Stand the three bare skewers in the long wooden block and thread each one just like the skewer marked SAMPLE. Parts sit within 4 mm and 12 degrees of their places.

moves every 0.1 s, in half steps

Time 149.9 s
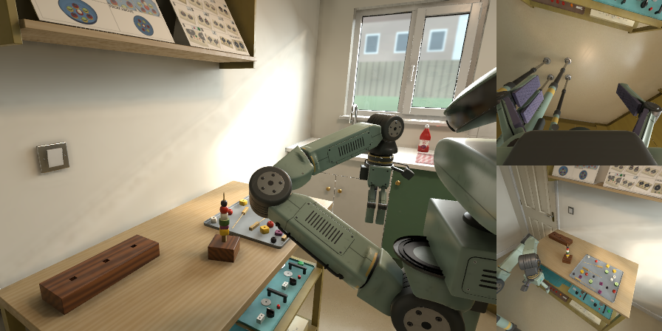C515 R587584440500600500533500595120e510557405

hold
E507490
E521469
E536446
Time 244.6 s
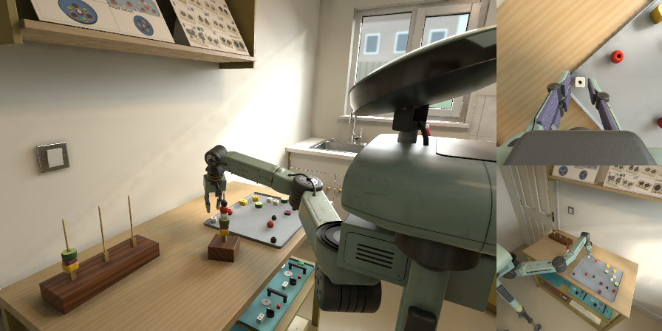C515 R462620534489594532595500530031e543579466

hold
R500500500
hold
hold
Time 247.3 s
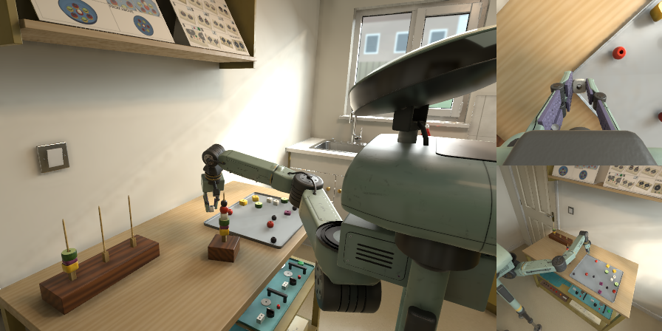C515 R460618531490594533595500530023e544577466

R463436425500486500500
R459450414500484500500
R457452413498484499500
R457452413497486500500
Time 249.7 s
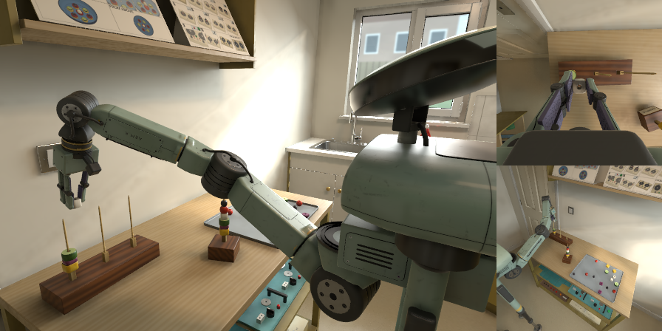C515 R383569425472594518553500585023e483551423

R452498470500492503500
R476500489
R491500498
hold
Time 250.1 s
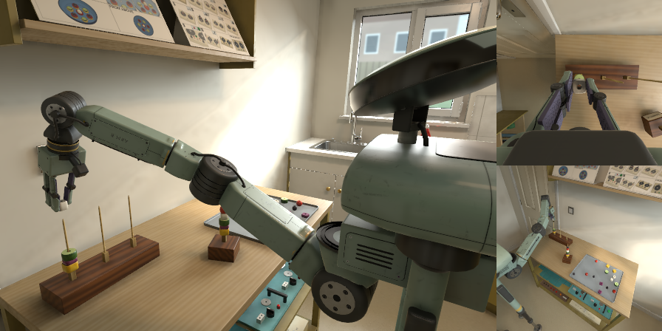C515 R379569422471594517551500586023e478552414

hold
hold
R500520500
R500538500
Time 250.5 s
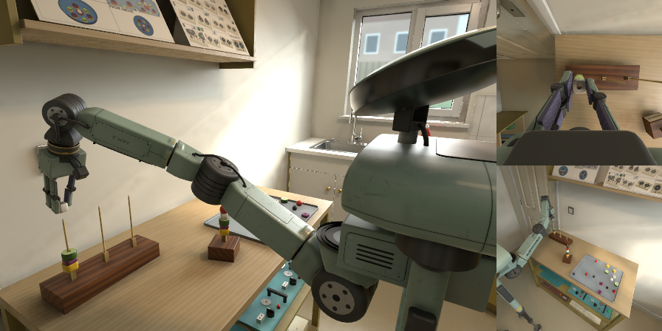C515 R379572422470594517551500586023e478553416

R500542500
R498538499
R501546498
R502562501
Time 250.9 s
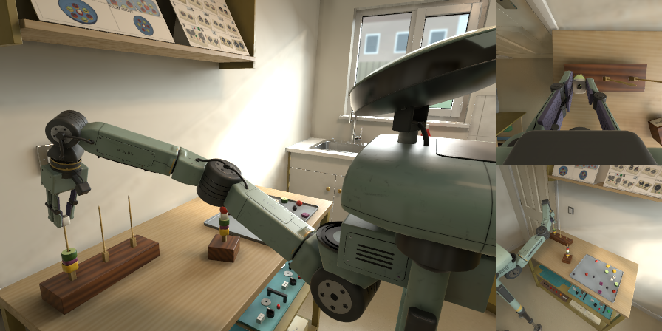C515 R379582422470594518551500586023e480557422

R499576502
R498582499
R501570498
R501550498
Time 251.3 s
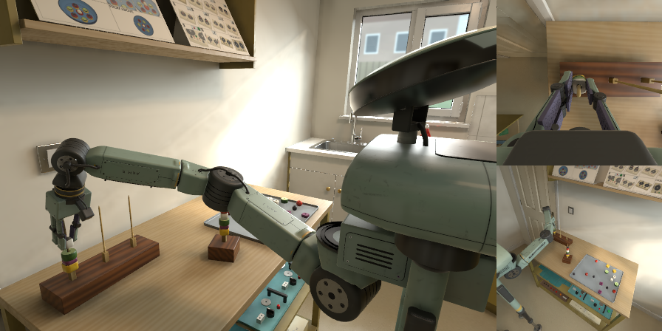C515 R379598422470594518551500586023e482564430

R500526500
hold
hold
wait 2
R500500500500500500512
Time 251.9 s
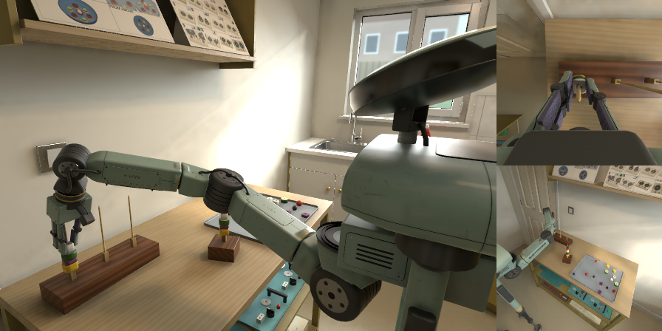C515 R379600422470594517551500586023e482565431

hold
hold
hold
hold
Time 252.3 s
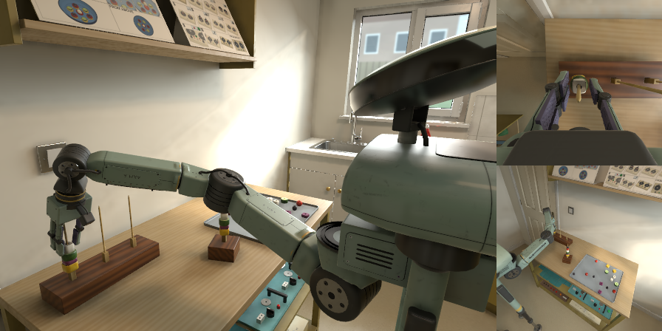C515 R379600422470594517551500586035e482565431

hold
R500474500
R500446500
R500414500500502500500
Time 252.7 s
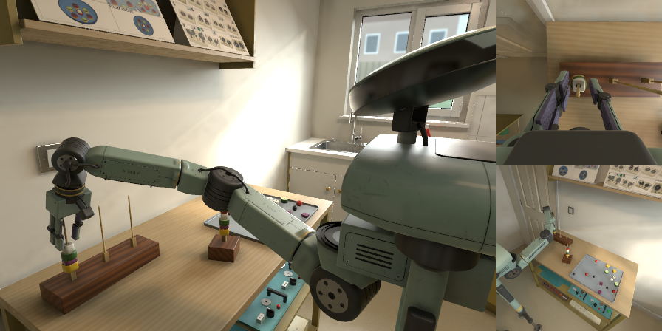C515 R379594422470594517551500586036e482563429

R501400498
R503390502500504500500
R513398510500506500500
R540434534500506500500
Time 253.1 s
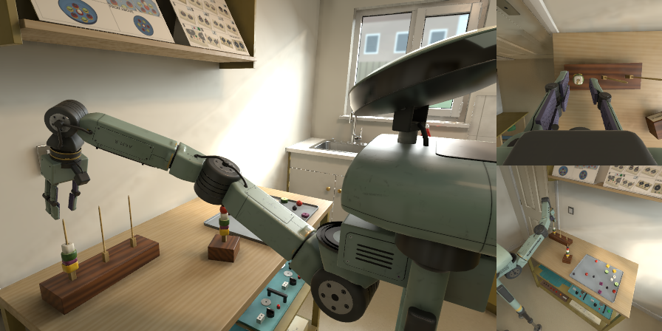C515 R379574423471594517553501585035e479553418

R567472560503508500500
R582500577503510500500e576498598
R586508575500508500507e580506596
R587512574498508499500
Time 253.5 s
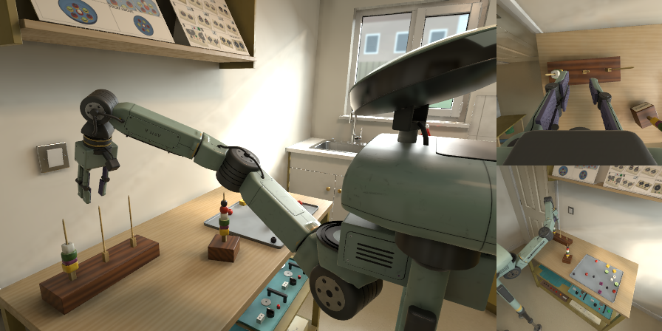C515 R393569435472594520558500582035e494551435

R589514575498508499500
R587514574498508499500
R586514575498510499500
R587512577498510499500
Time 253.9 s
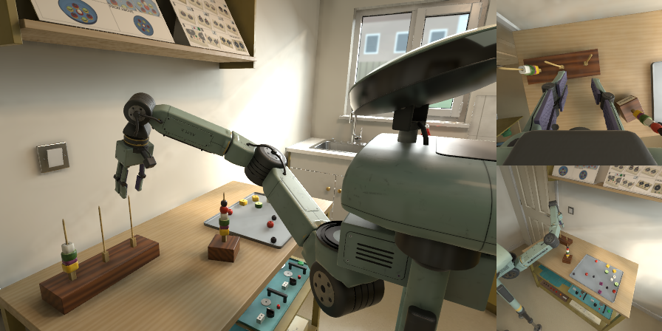C515 R412571451473594522562500578042e512552449

R585512573500508497500
R585514573500508497500
R587516574498508499500
R588516572500508500500
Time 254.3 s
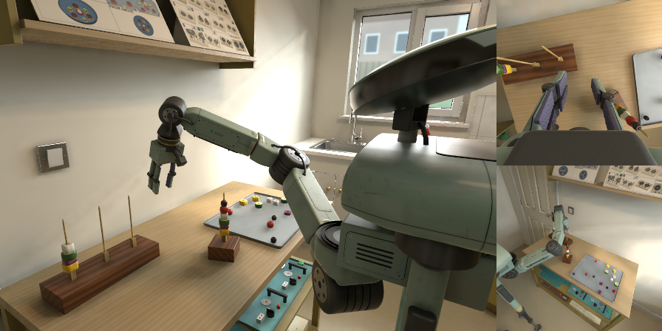C515 R430573466474594523567500574042e530555457

R588518569500508500500
R586524568500510497500
R588528569500510497500
R588532567498510499500
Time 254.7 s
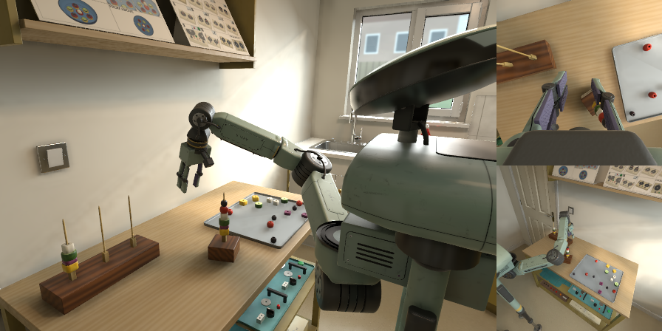C515 R451579483476594525572500569043e547559461

R590534563500510500500
R587536561500508500500
R584538558500508500500
R585544557500508497500e567538499
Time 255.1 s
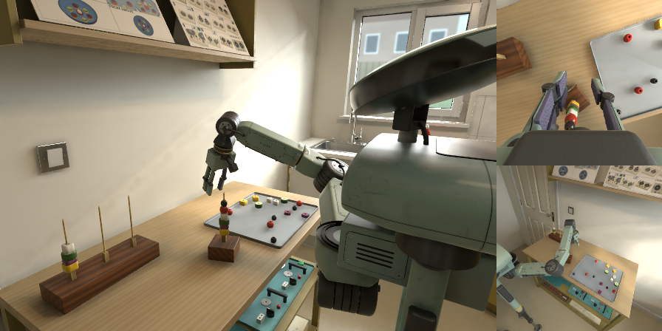C515 R468585495477594526576501565042e565566462

R586548555500508497500e564542497
R586550553500510500500
R586552550500510500500
R587556548500508500500
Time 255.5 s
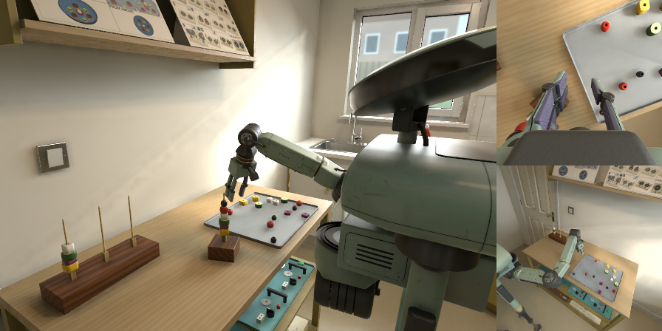C515 R487596507479594527580500559042e579575460

R582558547500508500500
R582562544500508497500
R582562544501508498500
R585562544500510500500
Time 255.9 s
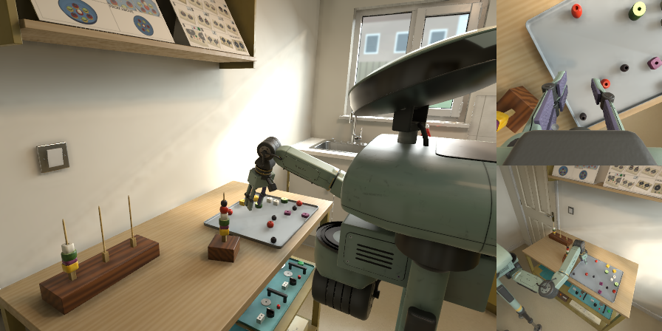C515 R507610518481594529584500554042e591584456

R579558542500510500500
R564546532
R541530522500504500500
R521516512
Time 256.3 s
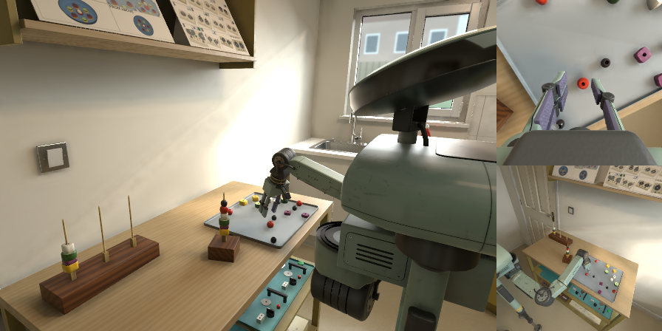C515 R520620525483594529587501550042e598590453

hold
R500500500
hold
hold
R500514500
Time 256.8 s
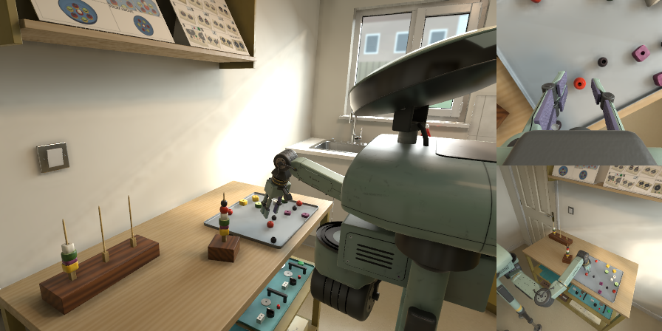C515 R521621526483594529587500549042e599590453

R500530500
R501544498
R501548498
R501542498
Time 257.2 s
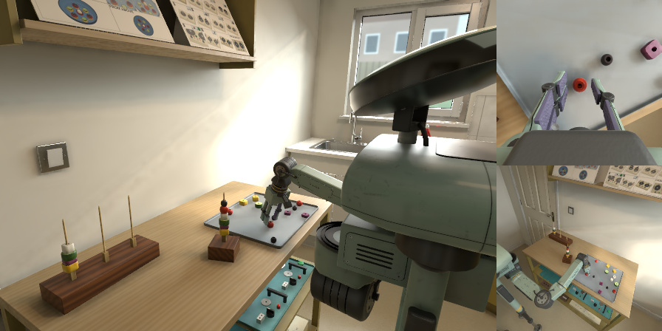C515 R521628525483594529587500550042e600594452

R502528501
R500518500
hold
hold
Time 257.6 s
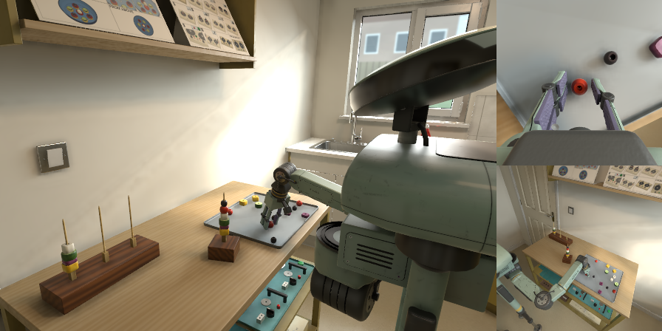C515 R521633525483594529587500549043e600596452

R500500500500500500482
hold
hold
hold
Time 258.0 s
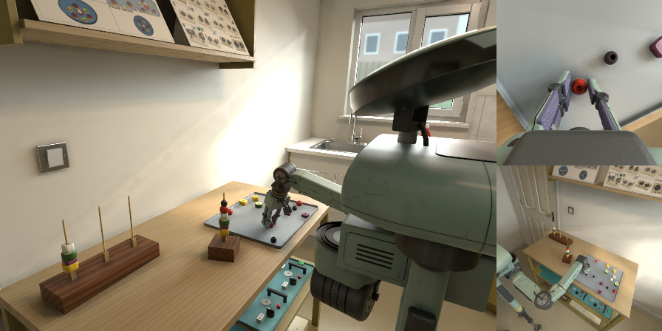C515 R521633525483594529587501550029e600596452

hold
R500500500501500498493
hold
R500500500500500500500
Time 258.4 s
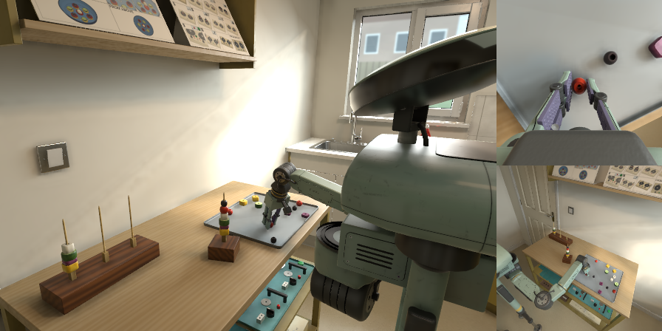C515 R521633525483594530587500549025e600596452

hold
hold
R500476500500500500509e496494502
R497448500500498500500e492482507
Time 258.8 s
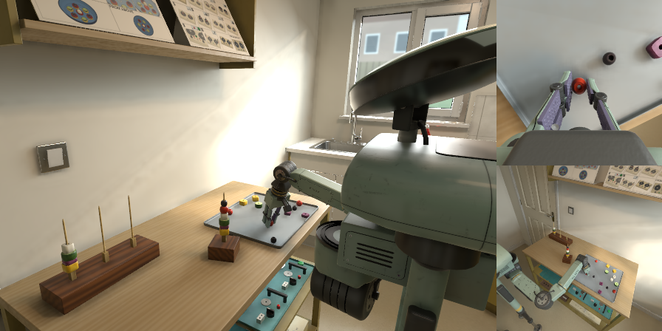C515 R521630525483594530587500550025e600596452

R487422494500496500500
R471410485500494500500
R449410475500494500507
R432424467500492500500
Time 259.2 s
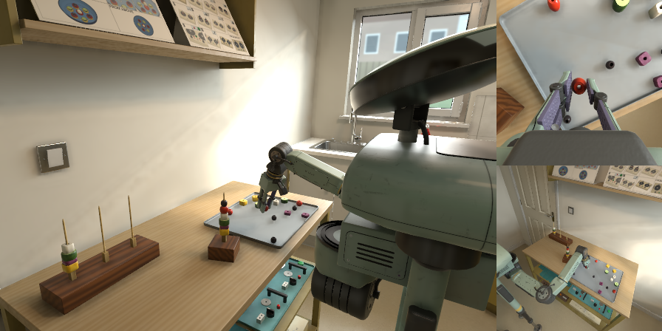C515 R513612521481594529585500553025e596587454

R420432462500492500500
R420438460500492500500
R419440457500492500500
R416442454500490500500
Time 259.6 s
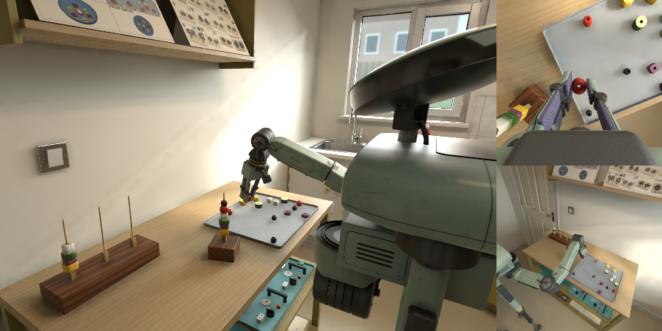C515 R496598512480594528581500558025e585577458

R415446453500490500500
R416450452500492500500
R416452449499492502500
R415456446499490502500
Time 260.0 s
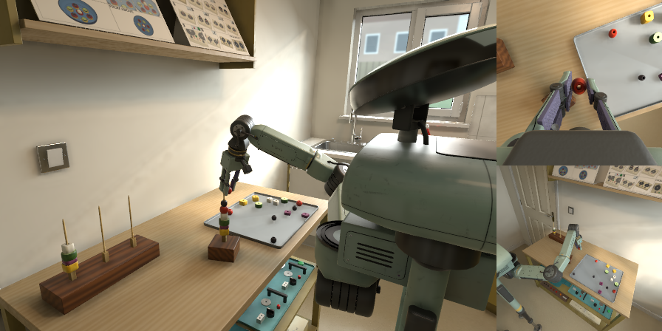C515 R480589503479594526578500563025e571569461

R415462443500490500500
R412464441500490500500
R413468439500492500500
R416472439502492501500
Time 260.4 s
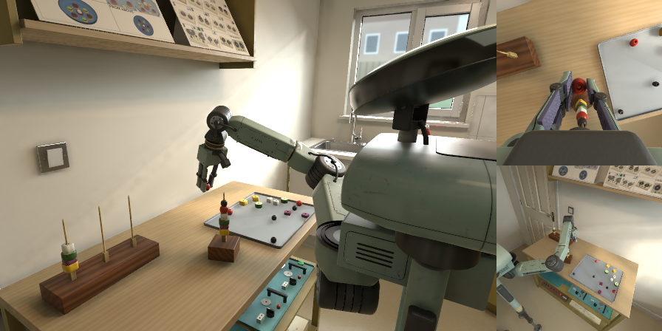C515 R459580489477594524573500569025e556562461

R414476435502490501500
R416480436499490502500
R414482432499492502500
R415488433502492501500
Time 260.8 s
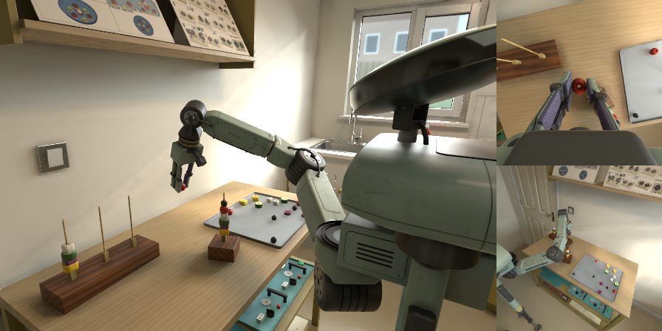C515 R443576477475594523569500573025e540557459

R413490429502490501500e420492482
R416492429500490500500
R416494429499492502500
R416492429500492503500
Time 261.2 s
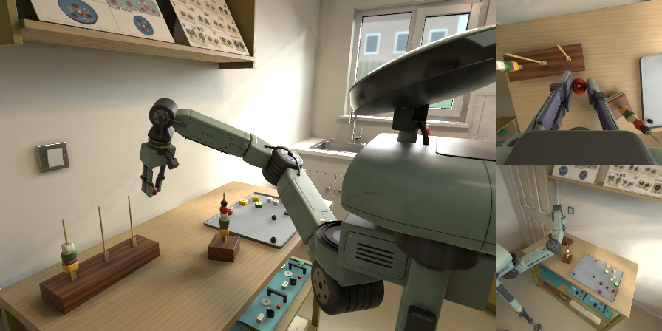C515 R422574459474594521563500578025e523555454

R415490427502492501500
R416492432502492501500
R413492429499490502500
R418494430499490502500
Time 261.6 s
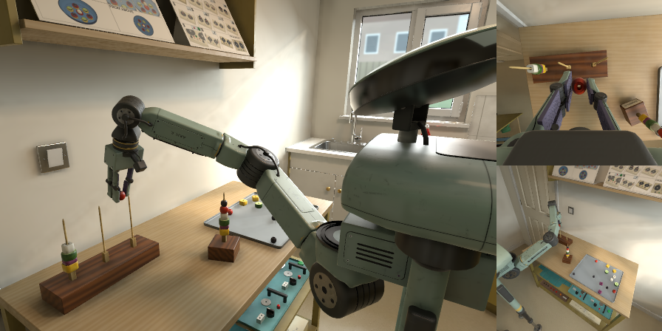C515 R404573444473594519558500582025e505553444

R418492430502492501500
R416492429502492501500
R415492430502492501500
R420494434500492503500
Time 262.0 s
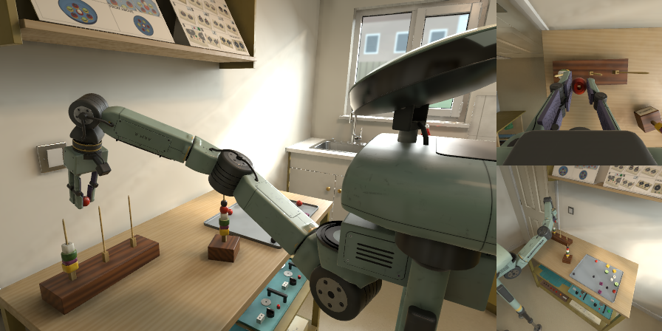C515 R389571431472594518554500584025e487552428

R435494446500494503500
R457496464502496501500
R480498484
R494500498
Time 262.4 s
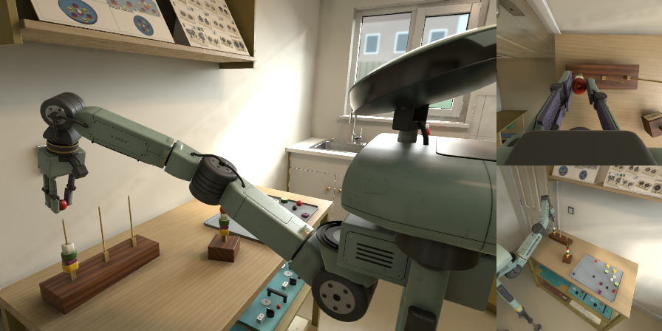C515 R379570422471594517551500586025e478552414

hold
hold
hold
R498518499
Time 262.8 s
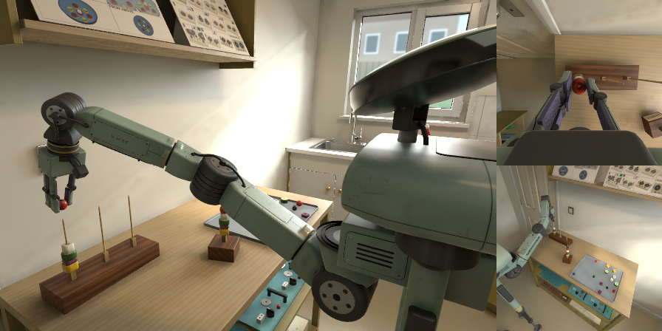C515 R379571422471594517551500586025e478552415

R498534499
R498540499
R500534500
R501536498
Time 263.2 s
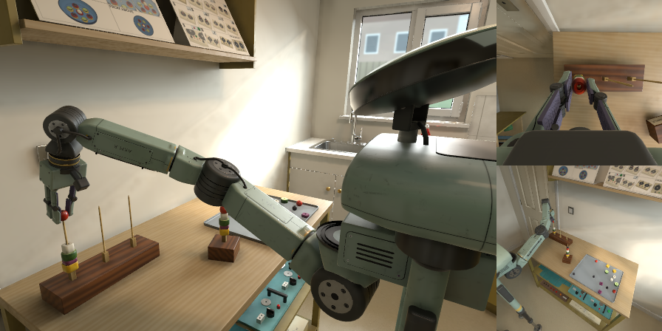C515 R378579422471594518551500586025e479556420

R500544500
R500558500
R500566500
R500558500
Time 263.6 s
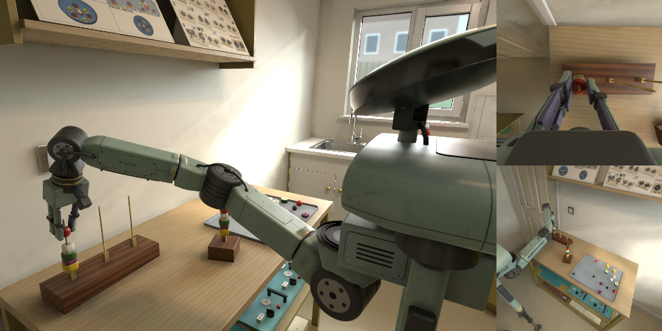C515 R378591422471594518551500586025e481560426

R500542500
R501522498
hold
hold
